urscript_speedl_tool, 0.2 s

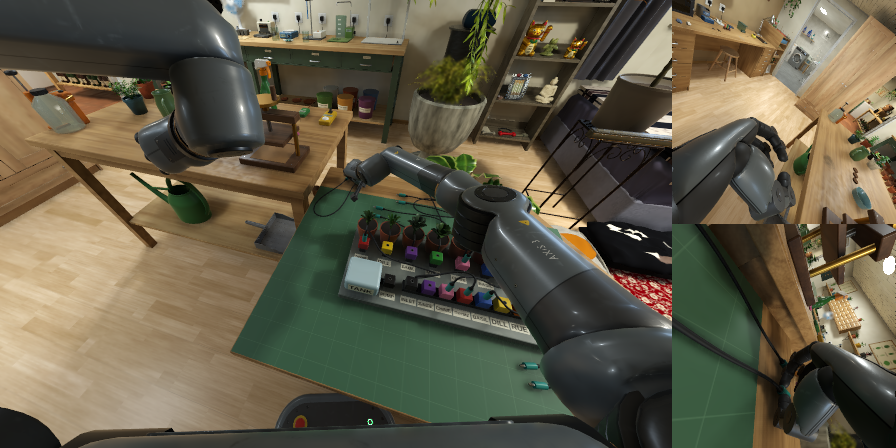R 85 521 700, 32 83 46, -66 -15 73, 0, tips 17 34 108, 25 58 109, 6 44 75, -13 40 67. L -254 182 372, -21 40 89, 90 -27 33, 5, tips 17 -31 108, 25 -61 109, 6 -44 75, -13 -40 66. Base. Head -1 47. Camera 526, 0 74 68, 100 0 0

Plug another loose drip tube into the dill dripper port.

speedl(in_tool([0.000, 0.000, 0.000, 0.00, 0.00, 0.00]), a=5) # right
rq_move(254) # right
set_thumb([0.009, 0.058, -0.033]) # right
set_index([-0.005, -0.053, -0.033]) # right
set_middle([0.000, 0.002, -0.013]) # right
set_ring([0.000, 0.000, -0.016]) # right
speedl(in_tool([0.000, 0.000, 0.000, 0.00, 0.00, 0.00]), a=5) # left
rq_move(243) # left
set_thumb([0.000, 0.000, 0.000]) # left
set_index([0.000, 0.000, 0.000]) # left
set_middle([0.000, 0.000, 0.000]) # left
set_ring([0.000, 0.000, 0.000]) # left
set_base([0.000, 0.000, 0.00])
set_head([0.00, 0.00])
